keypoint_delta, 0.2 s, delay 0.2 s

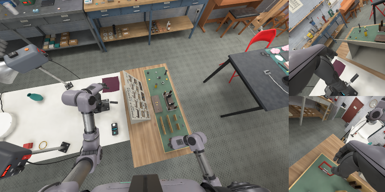R 225 829 -78, -5 100 -2, -95 -5 -30, 19, tips 15 30 124, 22 64 125, 5 63 125, -11 40 66, -27 38 59. L -286 620 251, 0 100 0, -29 0 -96, 96, tips 15 12 123, 26 -105 124, 5 -106 125, -16 -106 122, -40 -102 103. Base. Head -3 69. Camera 939, 0 93 36, 100 0 0

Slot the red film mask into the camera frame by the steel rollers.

R500508499504500502496500499t500500501i500500500m500500501r500500500l500500500 L500500500 B500500500
